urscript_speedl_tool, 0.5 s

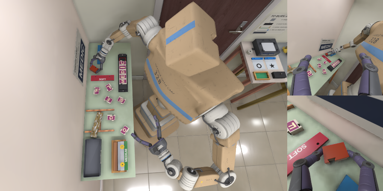R -330 1231 647, -53 69 -50, -68 0 73, 59, tips 0 -38 146, 0 37 146. L 57 821 112, -57 7 82, 73 -42 55, 126, tips 0 75 146, 0 -74 147. Base. Camera 1258, 6 95 32, 100 -7 0

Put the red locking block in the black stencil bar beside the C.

speedl(in_tool([0.025, 0.001, -0.027, -0.03, 0.00, 0.03]), a=5) # right
rq_move(167) # right
set_thumb([0.000, 0.004, -0.002]) # right
set_index([0.000, -0.003, -0.001]) # right
speedl(in_tool([0.000, 0.000, 0.000, 0.00, 0.00, 0.00]), a=5) # left
rq_move(0) # left
set_thumb([0.000, 0.000, 0.000]) # left
set_index([0.000, 0.000, 0.000]) # left
set_base([0.000, 0.000, 0.000])
